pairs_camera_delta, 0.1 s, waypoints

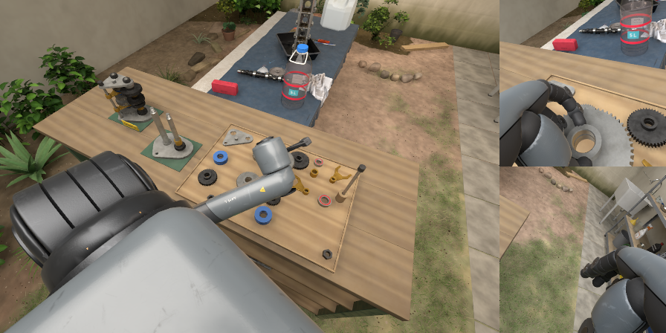R 576 240 306, 0 59 81, 68 -59 43, 96, tips 17 -13 122, 29 106 123, 6 107 125, -18 107 121. L 93 -23 710, 38 45 81, 40 71 -58, 19, tips 14 -23 108, 26 -71 110, 6 -45 64, -13 -42 57. Base. Head 43 54. Camera 720, 0 -59 -81

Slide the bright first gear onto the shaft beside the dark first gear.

R: position x=+0 y=+1 z=-1 thumb thumb_x=+0 thumb_y=+0 thumb_z=+0 | L: position x=-68 y=-73 z=+16 rotation rx=+0.1 ry=+0.7 rz=+0.6 grip=-15 thumb thumb_x=+6 thumb_y=-26 thumb_z=-11 index index_x=-2 index_y=+24 index_z=-14 middle middle_x=+0 middle_y=+0 middle_z=+0 ring ring_x=+0 ring_y=+1 ring_z=+1 | base forward=+0 left=+0 turn_left=+0.1 | head pan=-0.3 tilt=+0.0
